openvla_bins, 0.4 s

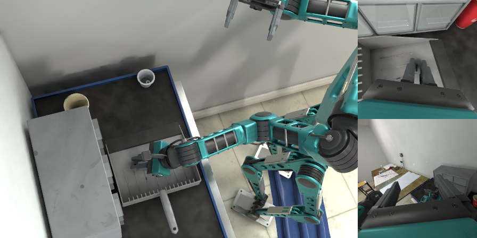R 167 -216 1068, -32 90 -29, -95 -31 8, 94. L -129 137 1388, -75 19 64, 6 -93 35, 17. Camera 1373, 10 -36 -93

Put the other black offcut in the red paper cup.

128 128 128 128 128 128 255 128 127 128 128 128 128 1
